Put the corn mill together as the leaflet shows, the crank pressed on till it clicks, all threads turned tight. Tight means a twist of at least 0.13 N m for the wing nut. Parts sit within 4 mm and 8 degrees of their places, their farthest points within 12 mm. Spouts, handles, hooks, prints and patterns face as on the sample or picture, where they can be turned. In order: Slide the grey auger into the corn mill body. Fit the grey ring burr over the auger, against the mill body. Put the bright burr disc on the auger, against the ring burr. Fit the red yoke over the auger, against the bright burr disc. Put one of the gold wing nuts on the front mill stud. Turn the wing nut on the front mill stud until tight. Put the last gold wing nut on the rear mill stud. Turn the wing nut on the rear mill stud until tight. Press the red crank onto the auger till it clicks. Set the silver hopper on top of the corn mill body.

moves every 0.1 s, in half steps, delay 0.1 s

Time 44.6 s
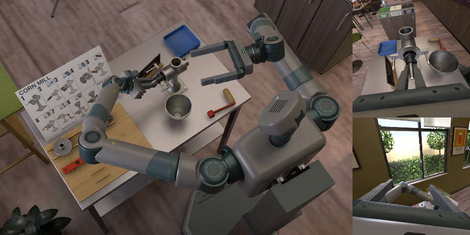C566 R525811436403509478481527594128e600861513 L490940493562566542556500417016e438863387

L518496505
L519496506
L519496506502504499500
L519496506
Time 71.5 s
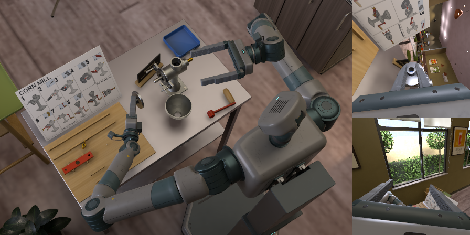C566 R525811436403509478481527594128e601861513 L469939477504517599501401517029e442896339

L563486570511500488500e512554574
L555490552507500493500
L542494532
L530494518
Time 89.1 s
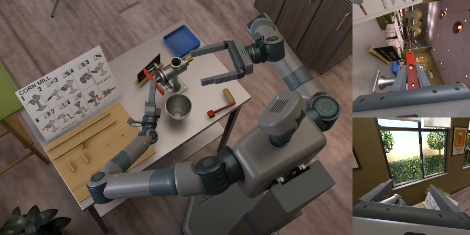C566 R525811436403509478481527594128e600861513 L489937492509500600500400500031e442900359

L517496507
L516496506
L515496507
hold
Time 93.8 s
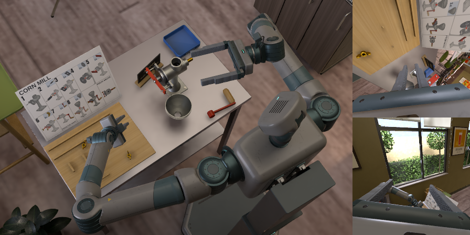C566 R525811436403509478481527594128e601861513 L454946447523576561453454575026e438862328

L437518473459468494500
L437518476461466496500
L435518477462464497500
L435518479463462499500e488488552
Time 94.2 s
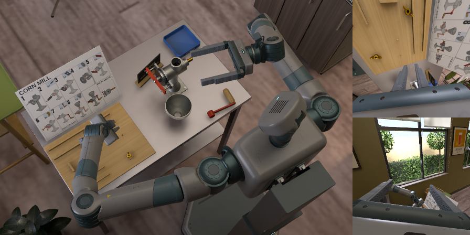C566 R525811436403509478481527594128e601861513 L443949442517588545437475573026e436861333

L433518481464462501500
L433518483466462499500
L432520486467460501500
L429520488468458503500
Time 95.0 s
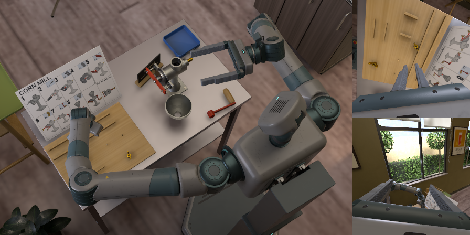C566 R525811436403509478481527594128e601861513 L418957438503599512409498541026e434860354

L446542489479470505500e502508567
L461548486486480505500
L477544484492488503500
L490536485
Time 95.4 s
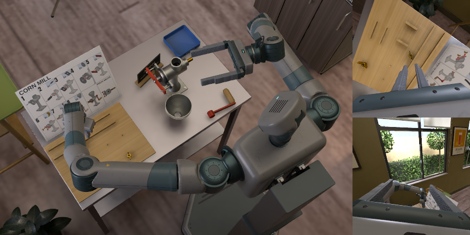C566 R525811437403509478481527594128e600861513 L409963437501600501404500527026e434861362

L498520489
L501508494
hold
hold
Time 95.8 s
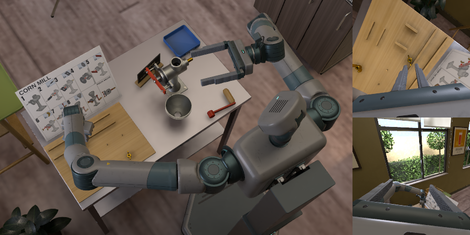C566 R525811436403509478481527594128e600861513 L408968435500600500403500524026e434863363

hold
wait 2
L503504493500498500500
L503514491500494500500
L504524488500492500500
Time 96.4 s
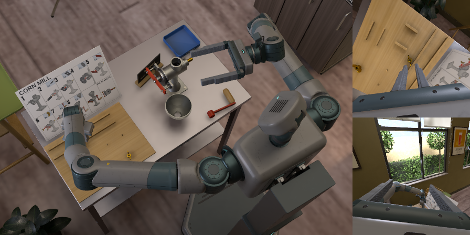C566 R525811436403509478481527594128e601861513 L408969435500600500403500523026e434863362

L504530488500492500500
L503526491
L504518495
L503510498
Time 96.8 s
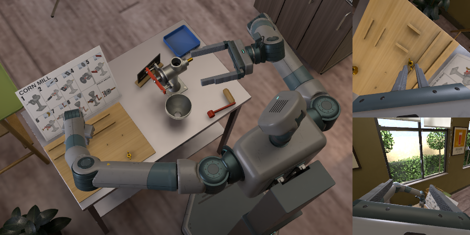C566 R525811436403509478481527594128e601861513 L408974433500600500402500520026e434865362

hold
hold
L504496499501500502474
hold
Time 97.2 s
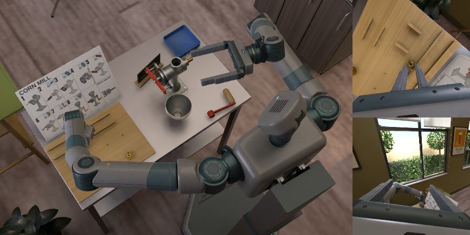C566 R525811436403509478481527594128e601861513 L408975433500600500402500520008e434866363

hold
L502496499
hold
L502494499
L502488499
L504472499
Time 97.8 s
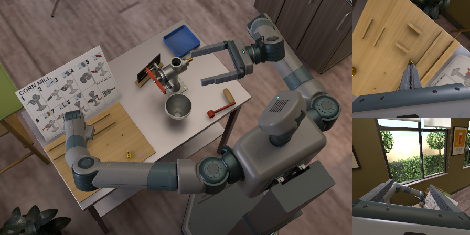C566 R525811436403509478481527594128e601861513 L408975433500600500402500520003e434866362

L503458498
L503442498
L503436498
L503442501
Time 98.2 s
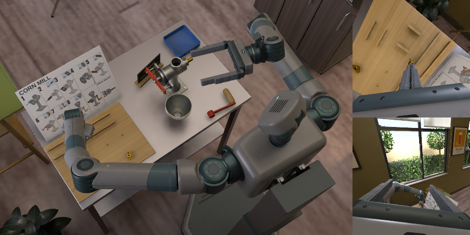C566 R525811436403509478481527594128e601861513 L408968433499600501402499520003e434862359

L503456501
L503474498
hold
hold
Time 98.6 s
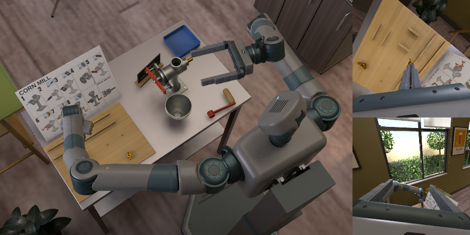C566 R525811436403509478481527594128e601861513 L408962433500600501402499520003e434860358

hold
L512494504502500496500
L524492510506500491500
L542488519510500483500
L561484528516500474500
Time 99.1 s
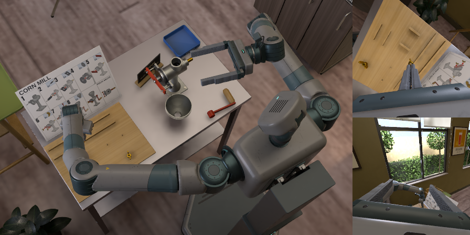C566 R525811436403509478481527594128e601861513 L409961434502600502402501520003e434860358

L575480535521500466500
L586476540524500461500e500508493
L592474541528500459500
L593472543528500459500
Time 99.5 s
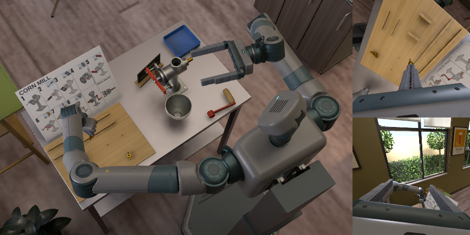C566 R525811436403509478481527594128e601861513 L422958440521597514404518521003e434862355

L593472543528500459500
L593470543528500459500
L593470543528500459500
L592470541528498459500
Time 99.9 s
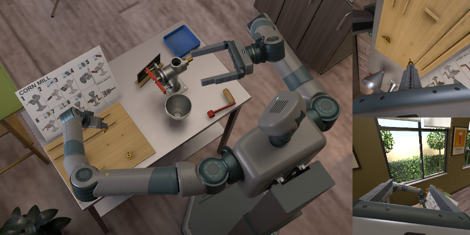C566 R525811436403509478481527594128e600861513 L438954447543586528411537525003e434865352

L590468542528498459500
L589468541528498459500
L589466541528500459500
L589468541528500459500
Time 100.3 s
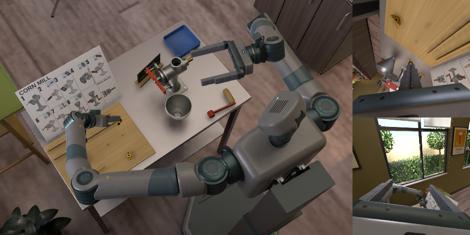C566 R525811436403509478481527594128e600861513 L451949454559570539419551531003e434869352

L589466541529500461500
L588466539529498461500
L588466539528498459500
L587466537528498459500
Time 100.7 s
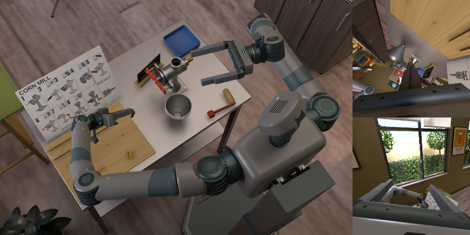C566 R525811436403509478481527594128e600861513 L465944461573548549433562540003e435877352

L585466539528498459500
L582464538528498459500e515558529
L578468539525498463500e517560535
L570470542522500468500
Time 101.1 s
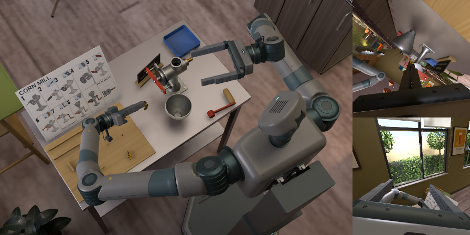C566 R525811436403509478481527594128e600861513 L479939467581521555448569550003e437886355

L557478543516500477500
L545484544511500485500
L531492537
L520496525
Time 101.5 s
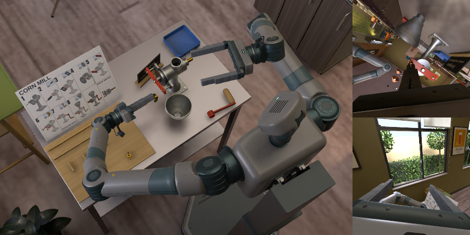C566 R525811436403509478481527594128e600861513 L489935475583502556459571557003e440894361

L510496515
hold
hold
hold
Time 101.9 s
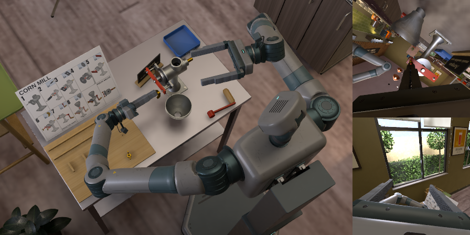C566 R525811436403509478481527594128e600861513 L491935478582500557460571558003e441896364

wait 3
L504498499
L507498503
L512498506
L515498507
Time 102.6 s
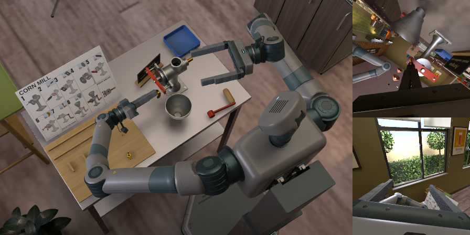C566 R525811436403509478481527594128e600861513 L492935479582500557460571558003e441896365

L516498509
L515498507
L515496507
L502498499
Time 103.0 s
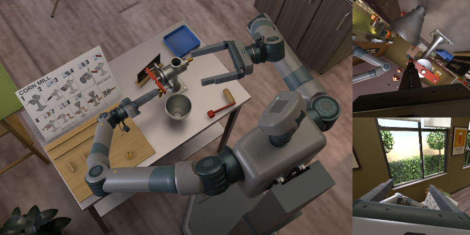C566 R525811436403509478481527594128e600861513 L493935480583500556460571558003e441897366

L502498499
hold
hold
hold
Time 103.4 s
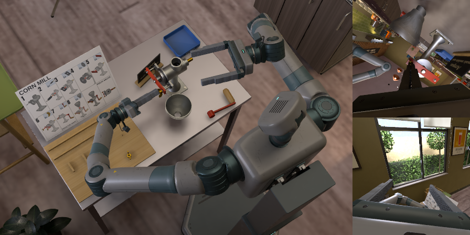C566 R525811436403509478481527594128e601861513 L493935480583500556460571558003e441897366

hold
L506494498536498524500
L509492496571498550500
L510492493598498568500
L512494492607500574500
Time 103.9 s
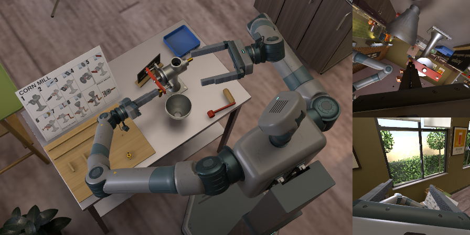C566 R525811436403509478481527594128e600861513 L494934479582501557450548572003e442899363

L512496492610500575500
L512498492611500576500
L512502492611500576500
L510502490606500573500
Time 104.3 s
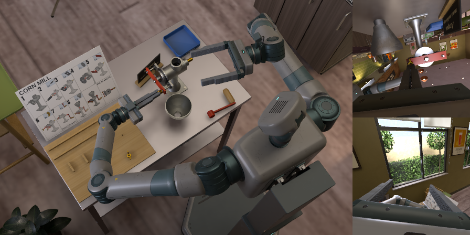C566 R525811436403509478481527594128e600861513 L495934478582501557445472579003e445905359

L504502492575500553500
L500500493541500528500
hold
hold
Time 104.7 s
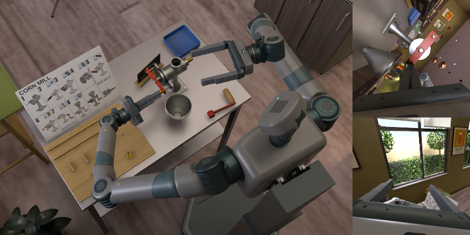C566 R525811437403509478481527594128e601861513 L496935477582501557459430559003e447909357

hold
hold
L502498499500500500500
hold
hold
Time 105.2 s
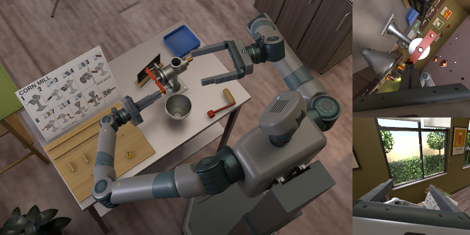C566 R525811436403509478481527594128e600861513 L496935477582501557460429558003e447909357

hold
L501498497499500498539
hold
hold
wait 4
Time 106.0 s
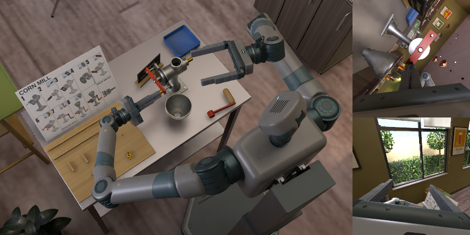C566 R525811436403509478481527594128e600861513 L496935477582500557460429558023e447909357

hold
L510498493
L521502481
L529508468
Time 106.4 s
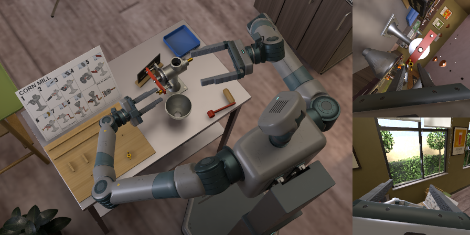C566 R525811436403509478481527594128e600861513 L495935476582500557459429558042e447909357

L530518462
L524530469
L511544488
L498552508
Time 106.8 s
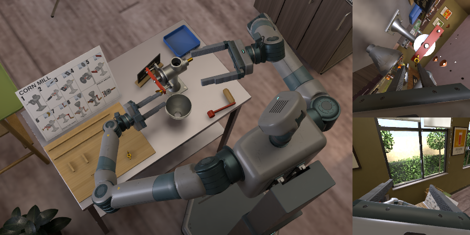C566 R525811436403509478481527594128e600861513 L500939471582500557459429558042e448911352

L484548530
L475532541
L475510544
L479480536
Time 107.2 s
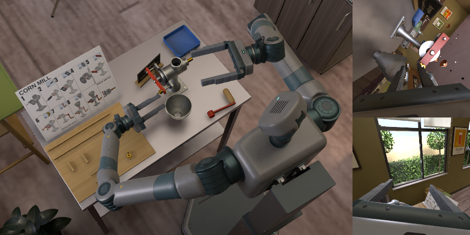C566 R525811436403509478481527594128e600861513 L498946474582500557459429558042e450915357

L491458516
L505446494
L521446471
L530458460
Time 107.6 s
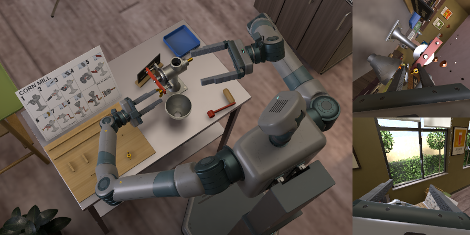C566 R525811437403509478481527594128e600861513 L495940478582500557459430558042e448911358

L534484454
L530510462
L518534480
L503548501
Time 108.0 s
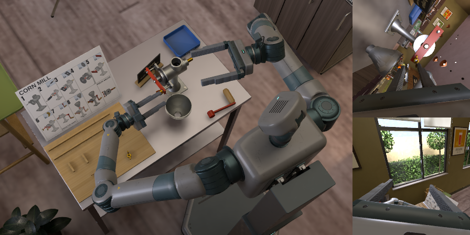C566 R525811436403509478481527594128e600861513 L500938471582500558459429558042e448911352

L487550524
L477540538
L473522545
L478494542
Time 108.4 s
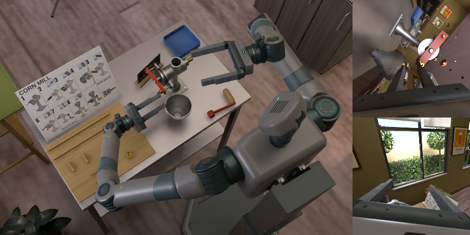C566 R525811436403509478481527594128e600861513 L498945474582500557459429558042e450914356

L487464524
L501448502
L517442479
L527452462
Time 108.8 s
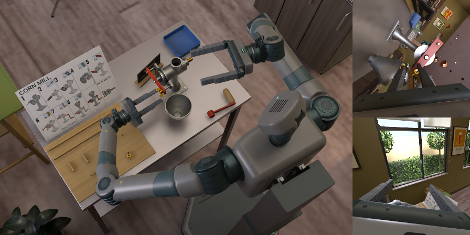C566 R525811437403509478481527594128e600861513 L495941479582500557460430558042e448912359

L534474454
L532502458
L522528472
L507546493
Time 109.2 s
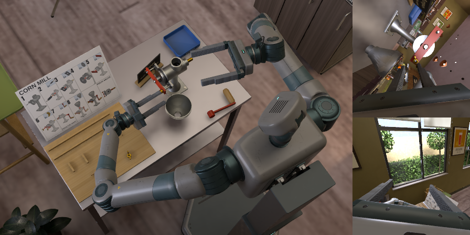C566 R525811436403509478481527594128e600861513 L500937472582500558459429558042e448911352

L491552516
L479544534
L474526543
L473514545
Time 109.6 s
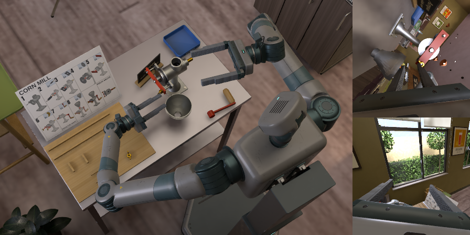C566 R525811436403509478481527594128e600861513 L499943473582498557459429557043e450914355

L475496544
L480478538
L492458520
L515452487
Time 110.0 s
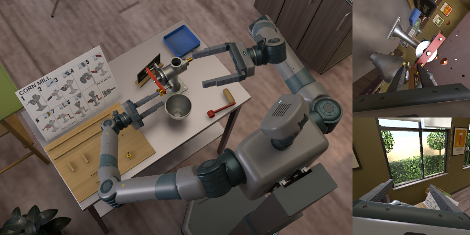C566 R526811435403509478481527594128e601862512 L496942477583499555461428557040e450915361

L527458469
L531468467
L526472475
hold
